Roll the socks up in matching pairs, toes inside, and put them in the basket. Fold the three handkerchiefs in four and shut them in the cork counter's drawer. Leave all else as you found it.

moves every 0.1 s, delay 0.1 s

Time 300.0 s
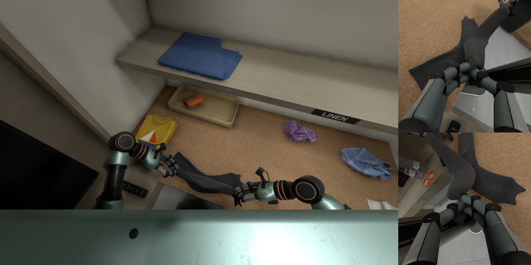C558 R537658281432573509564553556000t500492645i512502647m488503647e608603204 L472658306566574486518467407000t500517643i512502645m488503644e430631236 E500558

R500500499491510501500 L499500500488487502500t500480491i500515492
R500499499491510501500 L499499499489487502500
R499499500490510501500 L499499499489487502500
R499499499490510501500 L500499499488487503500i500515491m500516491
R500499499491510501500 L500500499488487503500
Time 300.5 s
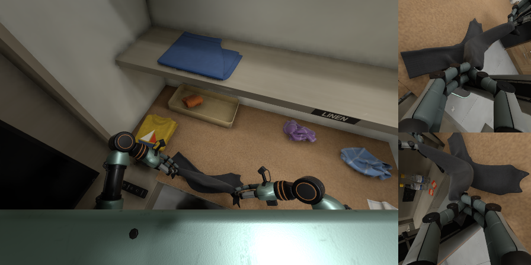C558 R537658281432573509571562534000t500492645i512502647m488503647e608603204 L472658306566574486540450423000t500517644i512502645m488503644e429631236 E500558

R500499499491510501500 L500500500488487502500
R500500500491510501500 L500500499489487502500
R499499500491510501500 L499499499489487502500
R499499499490510501500 L499499499488487502500
R499499499490510501500 L499499500488487503500
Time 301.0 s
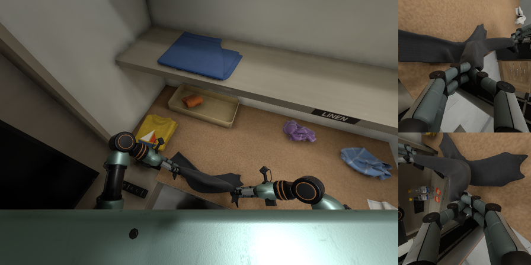C558 R537658281432573509573567512000t500492645i512502647m488503647e608602204 L472658306566574486556439444000t500517644i512502645m488504644e429631236 E500558

R500500499491510501500 L500499500488487503500
R500500500491510501500 L500499499489487502500
R500499499490511502500 L500500499488487502500
R500499499490511502500 L499500499488487502500
R500499499491510501500 L500499500489487503500
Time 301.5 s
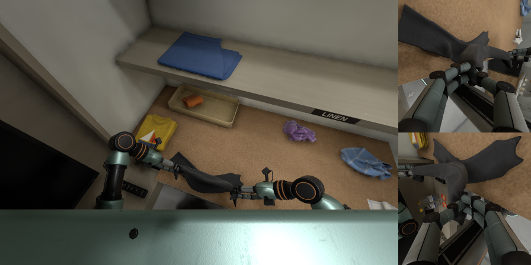C558 R537658281432573509571569486000t500492645i512502647m488503647e608602204 L472658306566574486569433474000t500517644i512503644m488504644e429631236 E500558

R499499500491510501500 L500499499489487503500
R499499499490510501500 L500499499488487502500
R500500499490510501500 L499500499488487502500
R500500499491510501500 L499500500488487502500
R499499500491510501500 L499499499488487503500
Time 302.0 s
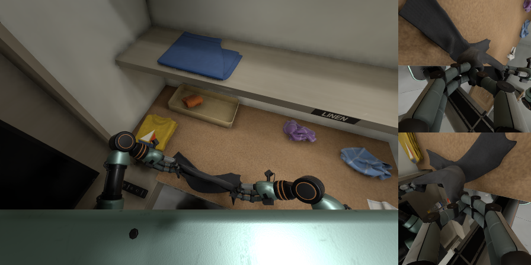C558 R537658281432573509564565459000t500492645i512502647m488503647e609602204 L472658306566574486575434509000t500517644i512503644m488504644e429631236 E500558

R499499500491510501500 L500499499489487503500
R500499500491510501500 L500499499489487502500
R500500499490510501500 L500500499488487502500
R499499499490510501500 L499500499488487502500
R499499499491510501500 L499499500489487502500
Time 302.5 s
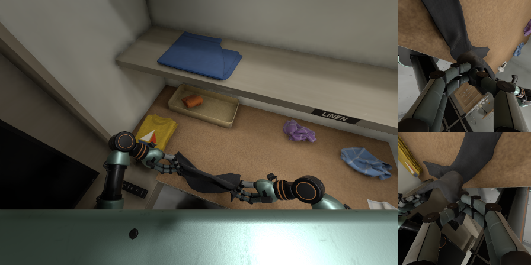C558 R537658281432573509555558440000t500492645i512502647m488503647e608602204 L472658306566574486573442537000t500517644i512503644m488504644e429631236 E500558

R500499499491510501500 L499499500489487503500t500480491
R500500499491510501500 L500499499488487503500
R500500499491510502500 L500499499488487502500
R500499499491510502500 L500500499489488502500
R500499499494507501500 L499500499493492501500
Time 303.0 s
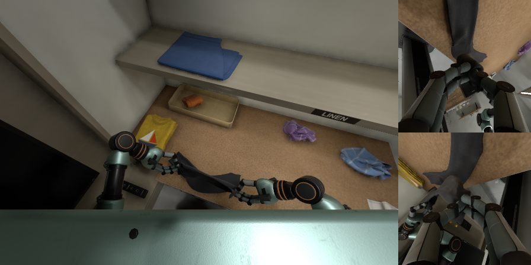C558 R537658281432573509540548422000t500492645i512502647m488503647e608602204 L472658306566574486563456564000t500517644i512503644m488504644e429631236 E500558

R499499500
hold
L500499500
hold
R499499499 L499499499
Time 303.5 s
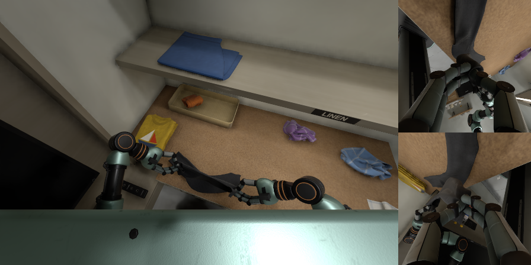C558 R537658281432572509535544417000t500492645i512502647m488503647e609602204 L472658306567573486558460571000t500517644i512503644m488504644e429631236 E500558

R496499496499500500500 L496499496500500501500
R493498493498500500500 L493498493499500502500
R491498491498500500500 L491498491498500502500
R490498490498500501500 L490498491498500502500
R491498490498500501500 L490498491498500502500
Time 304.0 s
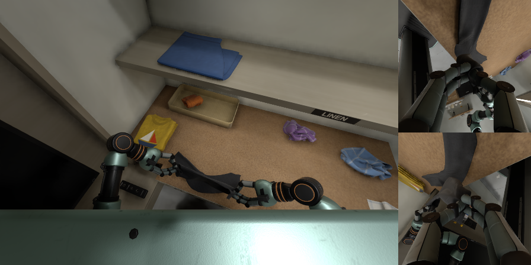C558 R535658278431572508535542416000t500492645i512502647m488503647e603605200 L469658303565575485559463571000t500517644i512503644m488504644e425631234 E500558

R491498491497500501500 L490498491498500502500
R491498491 L490498491498500502500
R491498491498499501500 L490498491498500502500
R491498491498499501500 L491498491
R491499491497500501500 L491498491498501502500
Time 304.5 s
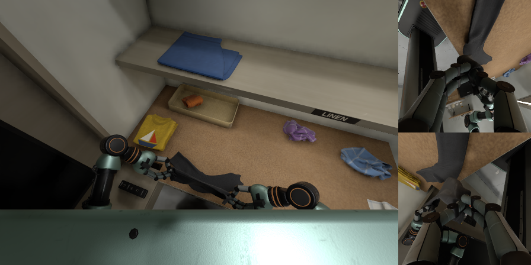C558 R530657274430571504535539415000t500492645i512502647m488503647e595607196 L464657299562577482561468573000t500517644i512503644m488504644e418629232 E500558

R491499491 L491498491
R491499491498500501500 L491498492498500502500
R495500495498500501500 L494500496498500502500
R499502500497500501500 L498502500498500502500
R502503503497500501500 L501503503498500503500
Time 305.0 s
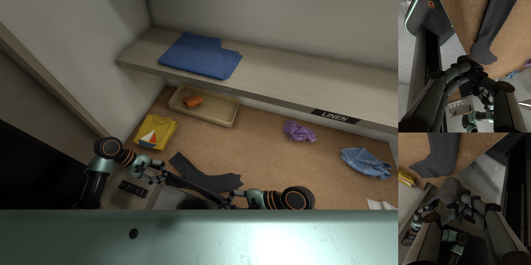C558 R526657270429570502534536413000t500492645i512502647m488503647e588610193 L460657296559578480562472573000t500517644i512503644m488504644e415628231 E500558

R502503503 L501504503498500503500
R501504503498500501500 L501503503499500503500
R501504503498500501500 L501503502499500503500
R501503503498500501500 L500503503499501503500
R501503502498500500500 L500503503498501502500
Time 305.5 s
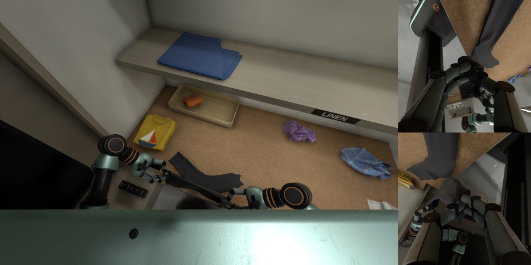C558 R527659272428569499533533412000t500492645i512502647m488503647e587612195 L460659297555580478563477574000t500517644i512503644m488504644e420629233 E500558

R501502501498500500500
hold
hold
L500500499
hold
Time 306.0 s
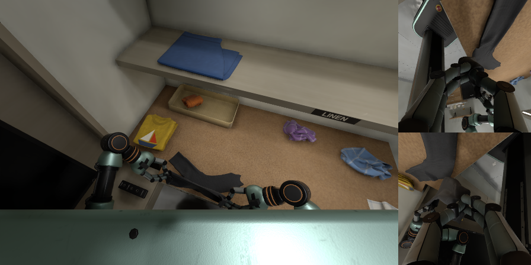C558 R527660272428569497533531411000t500492645i512502647m488503647e587613197 L460660297554581476564479574000t500517644i512503644m488504644e422630235 E500558

hold
R500500501 L500499500
R501500503 L501500503501500499500
R502501507499500500500 L502501507501499498500
R503501508 L502501509501499497500
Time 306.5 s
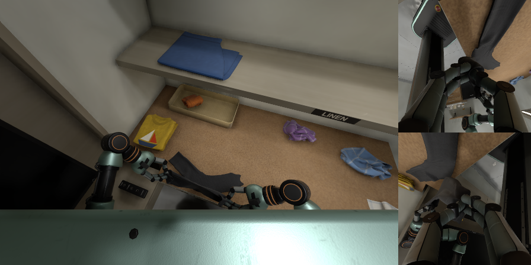C558 R527660273428569497533531411000t500492645i512502647m488503647e587613197 L461660298555580476564478574000t500517644i512503644m488504644e422630235 E500558

R504501509499500501500 L503501509502500497500
R504501509499500501500 L503502509502500497500
R503502509 L503502508502499497500
R503502508499500500500 L502501508501499497500
R503501508499500500500 L502501508501500497500
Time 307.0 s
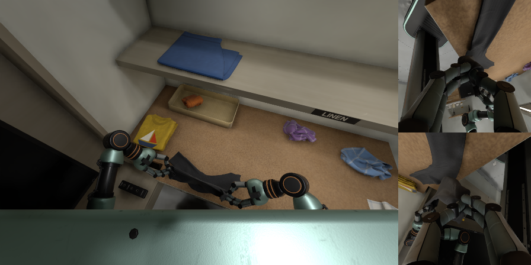C558 R529661278427568496533530411000t500492645i512502647m488503647e589616202 L462661303559578479562473574000t500517644i512503644m488504644e422630238 E500558

R503502508498500500500 L503502508501500498500
R503502509498500501500 L503503508500500499500
R504503508 L503503508499500499500
R504503508499500501500 L503503509
R503503508498500500500 L503503508499499500500
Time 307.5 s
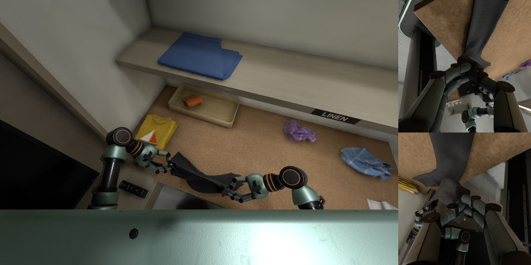C558 R531663283426567494533528410000t500492645i512502647m488503647e589619209 L464663308562576478561471574000t500517644i512503644m488504644e424631243 E500558

R503503509498500500500 L503502508499499500500
R503503508498501501500 L503502508499500499500
R503503508498501501500 L503503509499500499500
R503503508 L503503509499500500500
R503503508499500500500 L502503508499500500500
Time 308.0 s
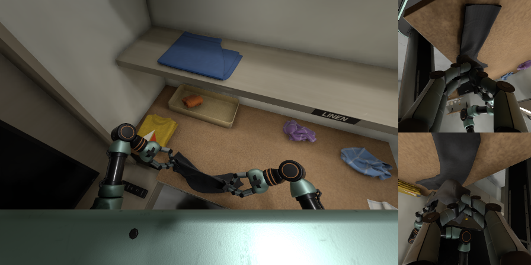C558 R533665287425566492532525409000t500492645i512502647m488503647e589621213 L466664313562575477560472575000t500517644i512503644m488504644e427631247 E500558

R503504507498500501500 L502504507498500500500
R503505507498500501500 L502506507498500501500
R503507507498500501500 L503506508498500501500
R503507507498500501500 L502506507498500501500
R503507507498500500500 L502506507497500501500
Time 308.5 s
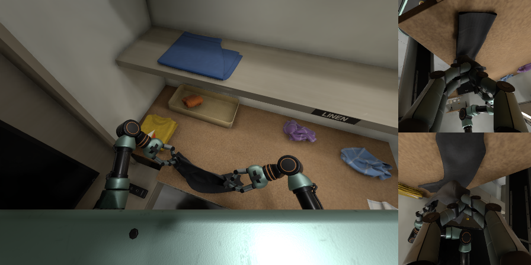C558 R534668292424564490532522408000t500492645i512502647m488503647e588623218 L467667317562574474561476576000t500517644i512503644m488504644e430631252 E500558

R503506507498500500500 L502507507497500501500
R502506507498500501500 L502507507498499501500
R502506507498500501500 L502506507498499501500
R503507507498500501500 L502506507498500501500
R503507507498500500500 L502506508498500501500
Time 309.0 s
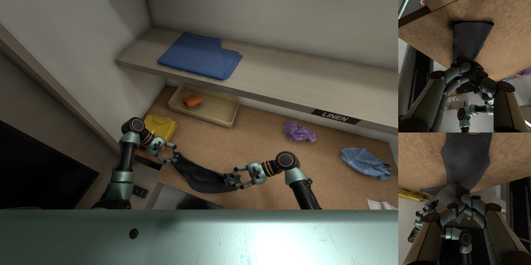C558 R536672296423563487531519407000t500492645i512502647m488503647e586626225 L468672322561574471561481577000t500517644i512503644m488504644e433630259 E500558

R503507507498500500500 L502507507498500501500
R503506507498500500500 L502506507497500502500
R502506505498500501500 L502506506497500502500
R501506504498500501500 L501506505497500501500
R501506503 L500506504497500501500
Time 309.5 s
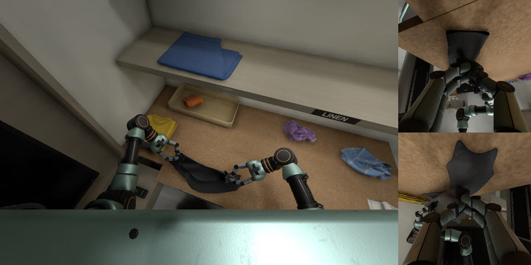C558 R537675299422561484531516406000t500492645i512502647m488503647e584627229 L469675325559574467561486578000t500517644i512503644m488504644e435628264 E500558

R502505503499500500500 L500505504497500501500
R502506503498500500500 L501505503497500501500
R501506504 L501506504497500502500
R501506504499500500500 L501506504497500502500
R502506503499500501500 L501505504497500501500
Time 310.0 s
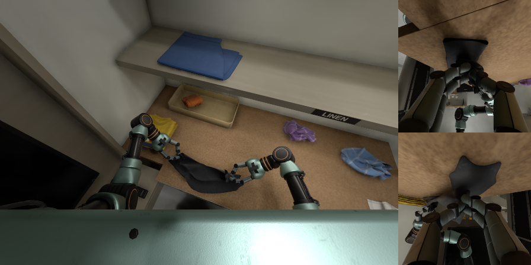C558 R538679302422560483531514406000t500492645i512502647m488503647e583628233 L470679327557573462562492578000t500517644i512503644m488504644e437627270 E500558

R502505503498500501500 L501506503497500501500
R501505504 L500506504497500501500
R501506504499500500500 L500506504497500502500
R501506503499500500500 L500505504497499502500
R501503502 L501503502
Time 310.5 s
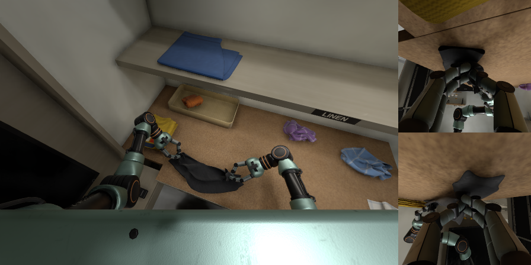C558 R539683304421559481531511406000t500492645i512502647m488503647e581628238 L470682330555572458562499579000t500517644i512503644m488504644e438623276 E500558

hold
hold
hold
hold
hold
L499499499
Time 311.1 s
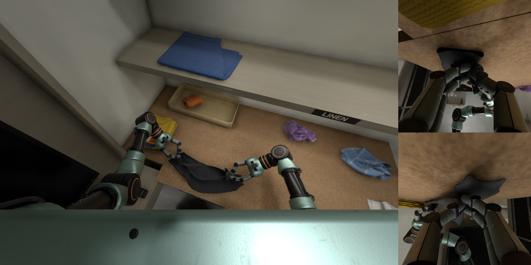C558 R539683304421559481531511406000t500492645i512502647m488503647e581628238 L471683330555572458561499579000t500517644i512503644m488504644e438623277 E500558

hold
hold
R499498497 L500498496
R498497495 L500497494501500499500
R498497493 L500496492502500499500
R498497493 L500496493502500499500
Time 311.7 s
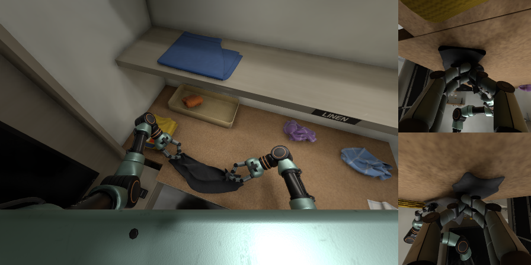C558 R539682303421559481531511406000t500492645i512502647m488503647e581628237 L471682329556572458561498579000t500517644i512503644m488504644e438624275 E500558

R498497494 L500497493502500499500
R498497495 L500497493
R498497495 L500497493501500499500
R498497494 L500497494502500499500
R497498494 L500499493
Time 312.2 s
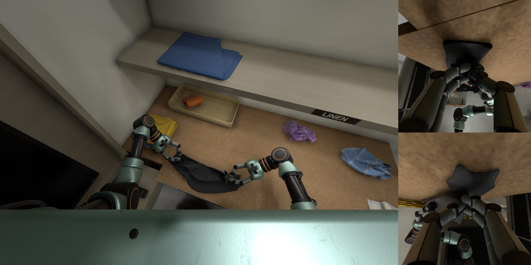C558 R538681300421559481531511406000t500492645i512502647m488503647e582628234 L471681325557572461561494579000t500517644i512503644m488504644e438627269 E500558

R497500494 L499500493502500500500
R497501494 L499501493
R497502494 L499502493502500499500
R497501494 L500501493
R497501494 L499501493502500499500
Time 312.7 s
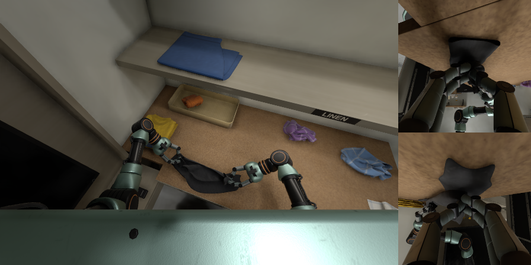C558 R536682298421559481531511406000t500492645i512502647m488503647e581628232 L471681323558573463561492579000t500517644i512503644m488504644e437628266 E500558

R498501494 L499501493
R498501494 L499501494502500499500
L500501495
R499500498
hold
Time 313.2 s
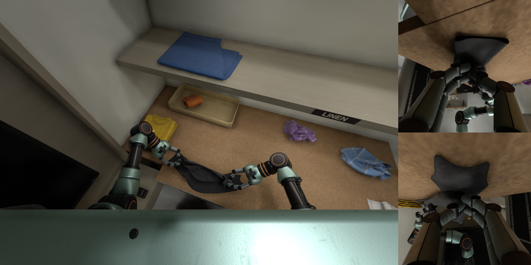C558 R535683296421559481531511406000t500492645i512502647m488503647e581628230 L470682320558573465561489578000t500517644i512503644m488504644e437629262 E500558

hold
hold
R499493497501500500500 L500493497502500500500
R498487495502500499500 L499487494504500499500
R498484493503500499500 L498485492504500498500
R498485492504500499500 L498485493504501498500
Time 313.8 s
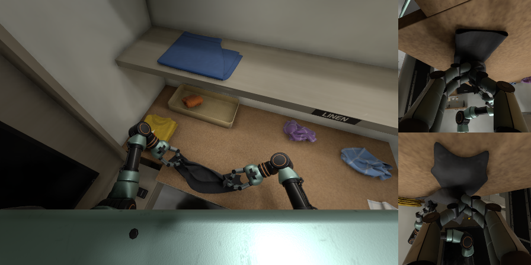C558 R535679294422560482531512406000t500492645i512502647m488503647e581628228 L470679319559574467561486578000t500517644i512503644m488504644e436630259 E500558

R498485493504500499500 L499485494504501498500
R498485494504500499500 L499485494505500498500
R499485494503500499500 L498485493505500498500
R499485494503500499500 L498485493504500499500
R498485494504500499500 L499485493504500499500
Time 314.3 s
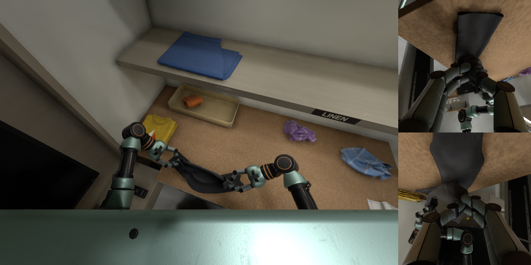C558 R534672292423563486532518407000t500492645i512502647m488503647e585625222 L470672316561574473561477576000t500517644i512503644m488504644e434631253 E500558

R498485493504500499500 L499485493504500498500
R497486491504500499500 L498486492503500498500
R496486490504500499500 L496487491503500499500
R496487489504500498500 L496488489503500499500
R496487489505500498500 L496487489
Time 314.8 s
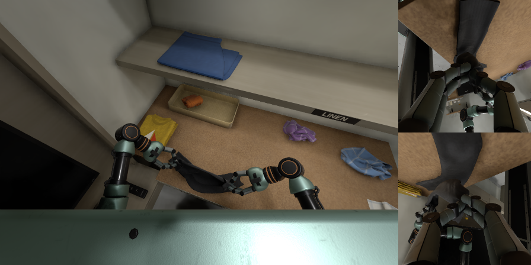C558 R533664287425566491532525409000t500492645i512502647m488503647e589621214 L468664312563575479560471574000t500517644i512503644m488504644e430631246 E500558

R496487489505500499500 L496487489502500499500
R496487489504500499500 L496487490502500499500
R496488489504500498500 L497488489502500499500
R496488489504500498500 L496488489502500499500
R496492488503500499500 L495492487
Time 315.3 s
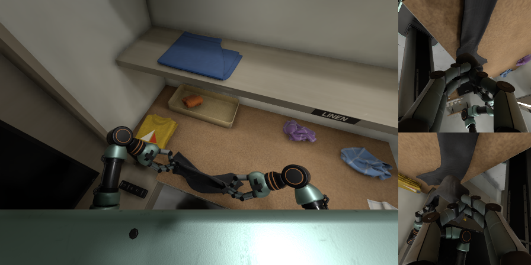C558 R531658282427569497533531411000t500492645i512502647m488503647e592616207 L467658307564575481560467573000t500517644i512503644m488504644e424631240 E500558

R495496486 L494496486
R494499485501500500500 L495499485500500499500
R494499485 L495499485
R495499485501500500500 L495499485
R495499485501500500500 L495499485
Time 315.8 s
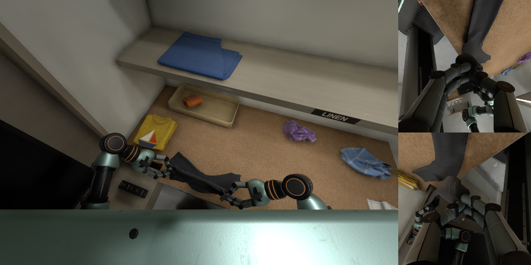C558 R528657276428569498533532411000t500492645i512502647m488503647e591613201 L464657300564574482559466573000t500517644i512503644m488504644e419629234 E500558

R495499485501500499500 L494499485
R494499485 L494499485
R494499485501500500500 L494499485
R495499486501500500500 L495499487
R497501492 L497501492
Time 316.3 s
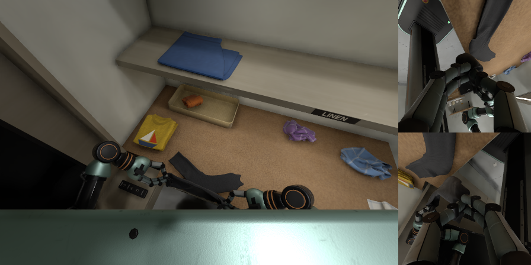C558 R526657269428569500533534412000t500492645i512502647m488503647e587610193 L461656293565574482559466573000t500517644i512503644m488504644e411626227 E500558

R499503498499500500500 L500503498
R501504501 L501505501
R502505502498500501500 L501505502
R501505502 L501504502
R501504502498500501500 L501504501
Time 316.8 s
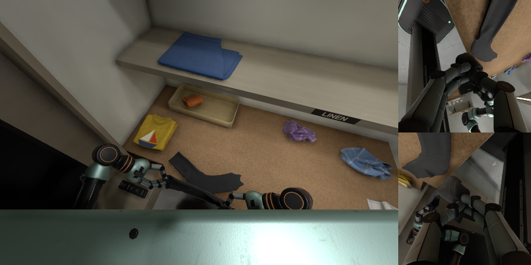C558 R525659268428569498533532411000t500492645i512502647m488503647e585609191 L461658292565574482559466573000t500517644i512503644m488504644e410625225 E500558

R502503504 L501503504
R503502507499500500500 L502502507
R503502509499500500500 L504501509499500501500
R504502509 L504501509
R504501509499500500500 L504501509
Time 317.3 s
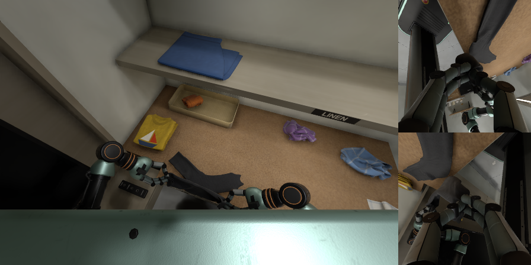C558 R527661271427568497533531411000t500492645i512502647m488503647e586613196 L463660295564574481560468573000t500517644i512503644m488504644e415628229 E500558

R503501509499500500500 L503502509
R503502508499500501500 L503502508
R503502508499500501500 L503502508499500500500
R503502508 L503502508
R503503508498500500500 L503503508499500500500
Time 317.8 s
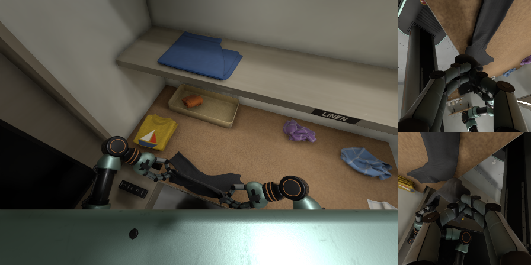C558 R528662276427568495533529410000t500492645i512502647m488503647e588615201 L464661300564574480560468574000t500517644i512503644m488504644e419629233 E500558

R503504507498500501500 L503504508499500501500
R503504508498500501500 L503504507499500501500
R503504507 L503503507499500501500
R503504507498500500500 L503504507
R503504507 L503504508499500500500
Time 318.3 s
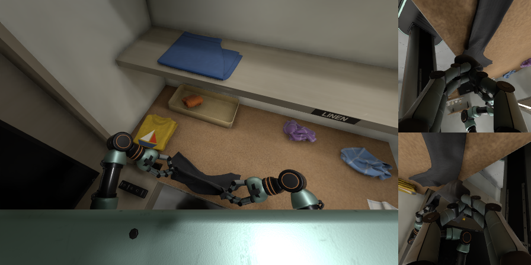C558 R530664280426567493532527409000t500492645i512502647m488503647e588618206 L466664304563575478560471574000t500517644i512503644m488504644e424631237 E500558

R503504508498500501500 L502504508499500500500
R503504508 L502504507498500501500
R502504508498500501500 L503503507
R502505506 L503505507498500501500
R502506506498500501500 L502506506
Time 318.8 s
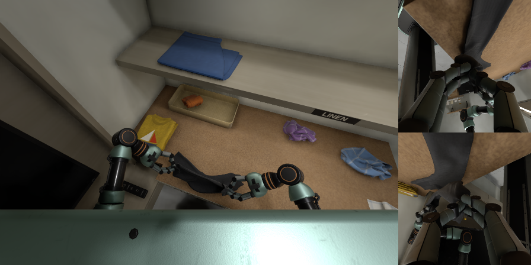C558 R531666284425565491532524408000t500492645i512502647m488503647e587620211 L467666308562574476561473575000t500517644i512503644m488504644e428631242 E500558

R502506505498500501500 L502506506498500501500
R502506506498500500500 L502506506498500501500
R502506506498500500500 L502506506498500501500
R502507506498500501500 L502507506498500501500
R502507505498500501500 L502506506498500501500
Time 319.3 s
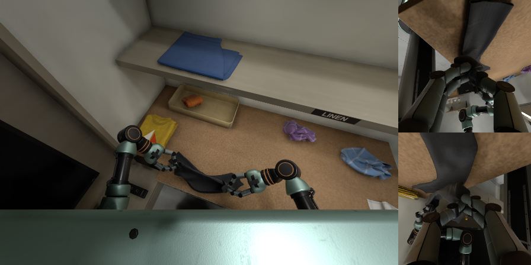C558 R532670287424564488532521408000t500492645i512502647m488503647e585623215 L468670312561574473561477576000t500517644i512503644m488504644e431631247 E500558

R502506505498500501500 L502505505
L501503503499499501500
R500500500
L500499499500500500500
hold
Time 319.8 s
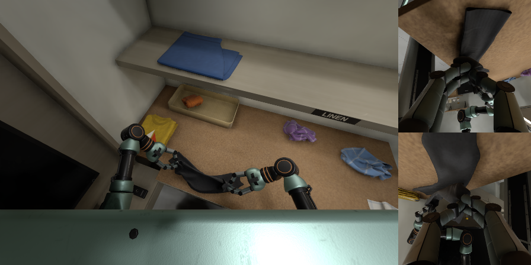C558 R533672289423563487532519407000t500492645i512502647m488503647e584624218 L469672314560574472561480577000t500517644i512503644m488504644e433631251 E500558

hold
R501503502499500500500 L501502502499500500500
R502506505498500500500 L502505505498500500500
R502507506498500501500 L502507507498500501500
R502506506498500501500 L502507507498500501500
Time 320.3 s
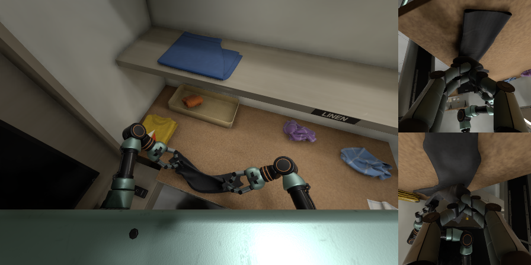C558 R534674291423562485532517407000t500492645i512502647m488503647e584625220 L470673315561574470561481577000t500517644i512503644m488504644e434631253 E500558

R502506505498501501500 L502506505498500501500
R502506504498500500500 L501506504498500501500
R501506503498500500500 L501506504498500501500
R501506503 L501506504497500501500
R501506504499500501500 L501505505497500501500
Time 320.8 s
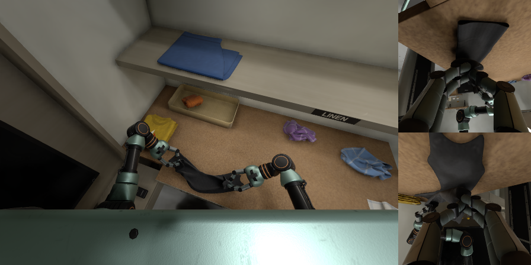C558 R535678293422561483531514406000t500492645i512502647m488503647e582627225 L470677318559574467561485577000t500517644i512503644m488504644e436630257 E500558

R501506504498500501500 L502505504498500501500
R501506504 L502506504498500501500
R501506504498500500500 L501506504498500502500
R502506504 L501506504498500502500
R501505503498500500500 L501505504498500501500
